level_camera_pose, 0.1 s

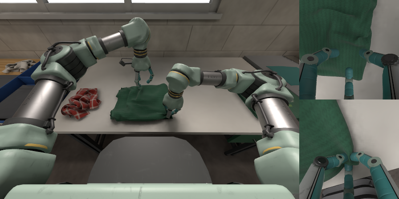R 108 452 294, 0 100 0, 60 0 -80, 4, tips 0 -10 145, 9 4 146, -9 4 147. L -41 358 447, -1 100 0, -59 0 81, 48, tips 0 32 147, 28 -16 146, -27 -16 147. Base. Head 0 49. Camera 1296, 0 75 66, 100 0 0
R527613324500600500560500420004t500500500i500500500m500500500 L490589362499600500441500581048t500500500i500500500m500500500 B500500500 E500500

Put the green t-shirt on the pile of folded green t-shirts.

R527613324500600500560500420044t500531478i461478461m540478459 L503591367500600500441500581048
